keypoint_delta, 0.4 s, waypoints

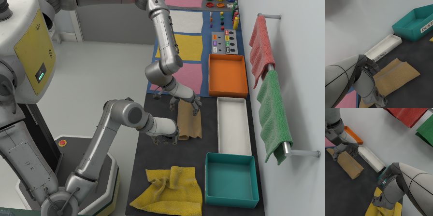R 9 894 596, 5 100 1, 99 -5 16, 24, tips 14 23 134, 16 78 135, 7 47 81, -11 43 71. L 88 985 805, 2 100 0, -100 2 9, 75, tips 11 -5 134, 25 -97 135, 6 -96 135, -11 -97 131. Base. Camera 1036, 0 77 64, 100 0 0

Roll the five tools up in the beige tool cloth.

R500500500504500501496500499t500500500i500500500m500500500r500500499 L500509500506499498494500499t500494500i500504500m500502500r500502500 B500500500
